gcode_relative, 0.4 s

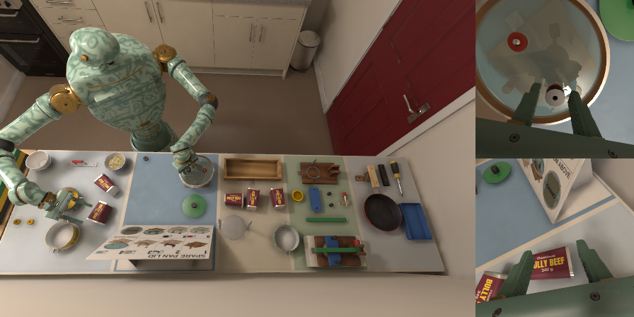R 519 -401 141, 54 45 -71, 65 -76 1, 60. L 548 68 76, 0 0 -100, 16 -99 0, 40. Base. Camera 1009 -11 1139, -32 27 -91, 55 83 5

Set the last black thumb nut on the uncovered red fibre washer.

T2 G91 G1 X-16.3 Y-11.6 Z22.0 A-2.4 B-2.0 C-8.8 S39.7
